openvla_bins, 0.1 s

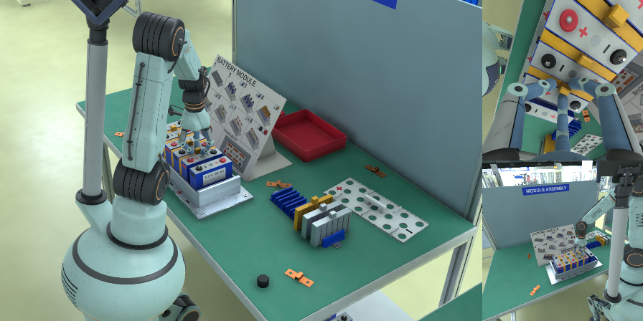R -140 -36 1877, 0 82 57, 84 -31 44, 24, tips 0 -20 145, 18 10 146, -18 10 146. Base. Camera 1153, 0 -83 -56

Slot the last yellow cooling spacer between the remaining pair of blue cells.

128 128 128 128 128 128 53 128 128 128 128 128 128 128 128 128 128 128 128
